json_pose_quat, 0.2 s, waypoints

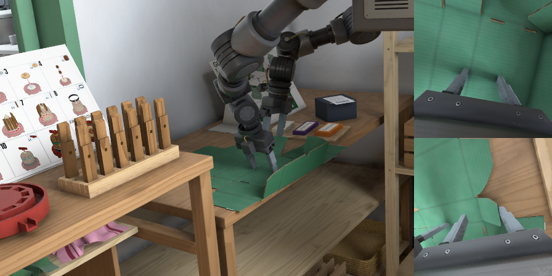R 569 -156 796, 15 16 -98, -5 -98 -17, 71. L 505 2 747, -2 -34 -94, -100 5 0, 64. Base. Camera -420 1337 1331, 62 -73 -28, -78 -62 -10
{"right": {"position": [0.569, -0.156, 0.796], "rotation": [0.083, -0.993, 0.032, -0.071], "gripper": 0.071}, "left": {"position": [0.505, 0.002, 0.747], "rotation": [0.126, 0.679, -0.713, 0.121], "gripper": 0.064}, "base": [0.000, 0.000, 0.000]}

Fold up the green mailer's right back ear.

{"right": {"position": [0.569, -0.165, 0.797], "rotation": [0.083, -0.994, 0.031, -0.070], "gripper": 0.070}, "left": {"position": [0.503, 0.003, 0.739], "rotation": [0.126, 0.680, -0.713, 0.121]}, "base": [0.000, 0.000, 0.001]}
